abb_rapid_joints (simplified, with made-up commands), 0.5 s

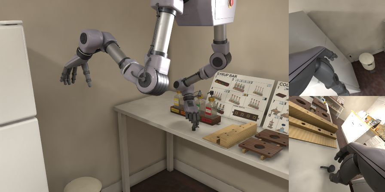R joints -7 10 67 35 -89 -144, 180 -294 46, 0 0 -100, -68 73 0, 43, tips 15 18 124, 23 76 125, 5 76 125, -11 40 66, -27 37 59. L joints -5 21 129 15 -85 13, 430 331 407, 0 0 -100, -100 0 0, 96, tips 15 12 123, 26 -105 124, 5 -106 125, -16 -106 122, -40 -102 103. Torso joints 741. Base. Camera -504 1157 703, 56 -78 -29, -82 -57 -4
T_ROB_R: MoveAbsJ [-7.4,9.5,67.3,35.1,-89.3,-143.6], v10, fine, tool0;
T_ROB_R: g_MoveTo 43.4;
T_ROB_R: Set_thumb [15.2,17.8,124.0];
T_ROB_R: Set_index [23.1,76.1,125.1];
T_ROB_R: Set_middle [5.0,76.4,124.8];
T_ROB_R: Set_ring [-11.3,40.3,66.1];
T_ROB_R: Set_little [-27.0,37.5,59.5];
T_ROB_L: MoveAbsJ [-5.3,20.6,128.6,15.2,-84.6,12.8], v10, fine, tool0;
T_ROB_L: g_MoveTo 96.0;
T_ROB_L: Set_thumb [15.0,12.0,123.1];
T_ROB_L: Set_index [25.9,-105.4,124.4];
T_ROB_L: Set_middle [5.0,-106.2,125.3];
T_ROB_L: Set_ring [-16.1,-106.3,121.7];
T_ROB_L: Set_little [-39.7,-102.0,103.2];
Set_torso [740.7];
Set_base [0.0,0.0,0.0];

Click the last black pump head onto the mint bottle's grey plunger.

T_ROB_R: MoveAbsJ [-4.9,8.9,61.1,34.2,-86.5,-146.2], v50, fine, tool0;
T_ROB_R: g_MoveTo 36.3;
T_ROB_R: Set_thumb [15.2,21.8,124.0];
T_ROB_R: Set_index [23.1,72.1,125.1];
T_ROB_R: Set_middle [5.0,72.4,124.8];
T_ROB_R: Set_ring [-11.4,40.3,65.9];
T_ROB_R: Set_little [-27.3,37.6,59.5];
T_ROB_L: MoveAbsJ [-5.3,20.6,128.5,15.1,-84.5,12.7], v10, fine, tool0;
T_ROB_L: Set_thumb [15.0,11.9,123.1];
Set_base [0.1,0.0,0.0];
